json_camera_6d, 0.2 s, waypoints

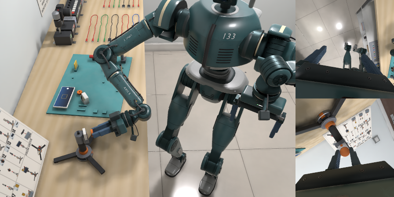R -209 135 1113, -92 37 -8, 24 41 -88, 29. L 313 78 838, 0 70 71, -85 -38 37, 110. Base. Camera 1025, 0 -70 -71
{"right": {"position": [-0.209, 0.135, 1.113], "rotation": [0.294, 0.832, 0.470, 0.245, 0.410, -0.879], "gripper": 0.029}, "left": {"position": [0.313, 0.078, 0.838], "rotation": [-0.528, 0.606, -0.595, -0.849, -0.375, 0.371], "gripper": 0.110}, "base": [0.000, 0.000, 0.000]}

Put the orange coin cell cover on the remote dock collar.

{"right": {"position": [-0.223, 0.134, 1.112], "rotation": [0.299, 0.828, 0.474, 0.261, 0.407, -0.875], "gripper": 0.000}, "left": {"position": [0.313, 0.078, 0.838], "rotation": [-0.528, 0.606, -0.595, -0.849, -0.375, 0.371], "gripper": 0.110}, "base": [-0.001, 0.000, 0.000]}
